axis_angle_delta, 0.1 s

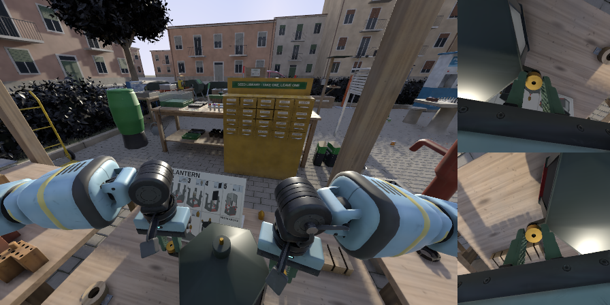R 379 -107 960, 0 -1 -100, 32 95 -1, 25. L 430 162 960, 0 0 -100, 4 100 0, 25. Base. Camera 196 3 1361, 88 3 -47, 4 -100 0

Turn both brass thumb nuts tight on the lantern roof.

right position: 0.0 0.0 0.0; rotation: 0.00 -0.01 -1.00 28.0; gripper: 2.2
left position: 0.0 0.0 0.0; rotation: 0.00 0.00 -1.00 28.2; gripper: 2.2
base: 0.0 0.0 0.0
